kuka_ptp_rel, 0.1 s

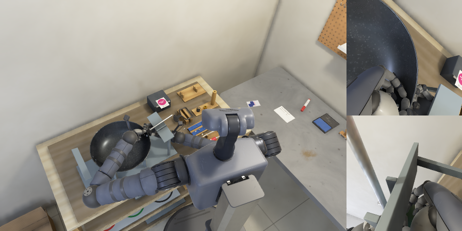R joints 27 -2 -53 60 164 -36 -34, 496 211 177, -27 87 42, 95 31 -4, 0, tips 17 35 107, 19 53 108, 7 45 63, -10 43 56, -22 42 51. L joints 21 65 -34 126 51 -59 133, 492 215 179, 33 -80 -50, -48 -60 65, 0, tips 19 -36 106, 19 -53 108, 6 -44 67, -10 -41 61, -22 -41 54. Torso joints 729. Base. Camera -417 386 1478, 58 -22 -78, -33 -94 2

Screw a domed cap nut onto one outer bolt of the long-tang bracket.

R: PTP_REL {A1 0.04, A2 -0.03, A3 0.02, A4 -0.15, A5 0.02, A6 -0.10, A7 0.01}
R: GRIP(0.3)
L: PTP_REL {A1 -1.80, A2 0.25, A3 0.12, A4 0.16, A5 -4.44, A6 3.25, A7 -1.01}
L: GRIP(0.5)
